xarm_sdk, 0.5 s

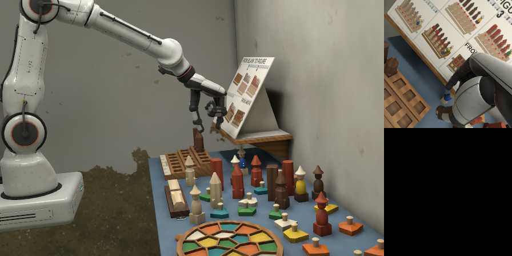R 630 202 177, 2 1 -100, 95 32 2, 26, tips 22 33 177, 22 99 178, 9 61 105, -14 57 93, -30 56 84. Base. Camera 398 -1310 433, 11 98 -17, 99 -12 -8
arm.set_servo_cartesian([630.4, 201.9, 177.5, 178.9, -0.1, 109.0])
arm.set_gripper_position(159)
arm.move_thumb(21.6, 33.4, 177.0)
arm.move_index(21.6, 99.3, 177.7)
arm.move_middle(8.8, 61.3, 104.8)
arm.move_ring(-14.2, 57.1, 93.4)
arm.move_little(-30.1, 55.7, 84.4)
base.move(0.0, 0.0, 0.0)

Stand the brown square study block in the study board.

arm.set_servo_cartesian([660.0, 83.7, 177.2, 179.7, 0.6, 94.4])
arm.set_gripper_position(160)
arm.move_thumb(21.6, 34.0, 176.4)
arm.move_index(21.9, 98.4, 177.6)
arm.move_middle(8.6, 61.5, 104.3)
arm.move_ring(-14.3, 57.0, 93.5)
arm.move_little(-29.6, 55.8, 84.4)
base.move(0.1, -0.2, 0.0)
